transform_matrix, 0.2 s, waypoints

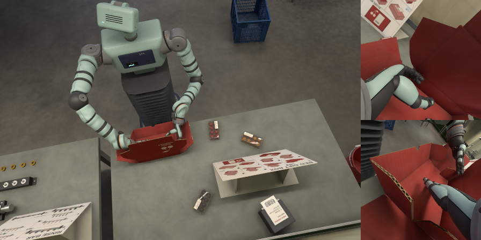R 518 -95 807, 1 -17 -99, 0 99 -17, 24, tips 46 87 63, 23 120 81, 3 128 86. L 541 82 891, 45 -86 -25, -75 -51 41, 44, tips 13 -11 105, 18 -68 105, 5 -67 105. Base. Camera 1011 179 2096, -44 -1 -90, 17 98 -9
right matrix: -1.000 0.001 0.011 0.518 -0.001 0.986 -0.168 -0.095 -0.011 -0.168 -0.986 0.807; gripper: 0.024; thumb: 0.046 0.087 0.063; index: 0.023 0.120 0.081; middle: 0.003 0.128 0.086
left matrix: 0.479 -0.754 0.450 0.541 -0.004 -0.514 -0.858 0.082 0.878 0.409 -0.249 0.891; gripper: 0.044; thumb: 0.013 -0.011 0.105; index: 0.018 -0.068 0.105; middle: 0.005 -0.067 0.105
base: 0.000 0.000 0.000

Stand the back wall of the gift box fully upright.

right matrix: -1.000 -0.020 0.004 0.521 -0.021 0.977 -0.210 -0.091 0.001 -0.210 -0.978 0.822; gripper: 0.015; thumb: 0.047 0.088 0.063; index: 0.023 0.121 0.081; middle: 0.001 0.109 0.101
left matrix: 0.491 -0.748 0.447 0.542 0.005 -0.510 -0.860 0.082 0.871 0.424 -0.247 0.886; gripper: 0.045; index: 0.018 -0.067 0.105; middle: 0.002 -0.069 0.105
